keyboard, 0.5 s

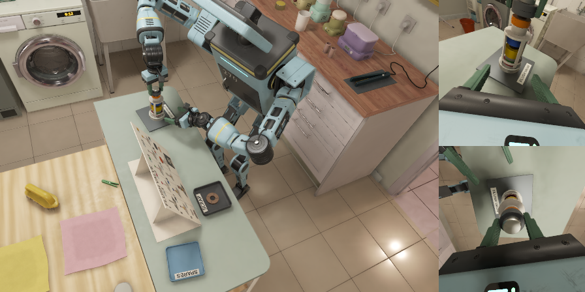R -188 1060 1163, -1 100 0, -76 0 -65, 48. L -99 1150 1102, -75 40 53, 58 1 81, 88. Base. Camera 1241, 8 78 62, 99 -11 0

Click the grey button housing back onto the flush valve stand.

R> f5 w1 x8
